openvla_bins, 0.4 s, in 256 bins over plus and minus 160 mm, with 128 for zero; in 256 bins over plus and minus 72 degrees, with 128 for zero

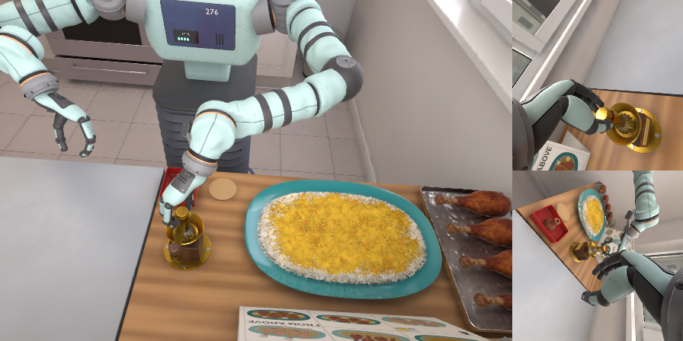R -372 -46 689, -13 92 37, 98 18 -12, 35, tips 13 16 104, 18 63 106, 4 63 105. L -154 87 677, -7 66 74, 61 -56 56, 26, tips 14 -17 105, 18 -56 105, 3 -55 105. Base. Camera 728, 7 -66 -75

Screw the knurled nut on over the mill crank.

128 128 128 128 128 128 110 128 128 128 128 128 128 128 128 128 126 142 115 128 128 128 126 128 135 128 128 122 128 128 121 128 128 128 128
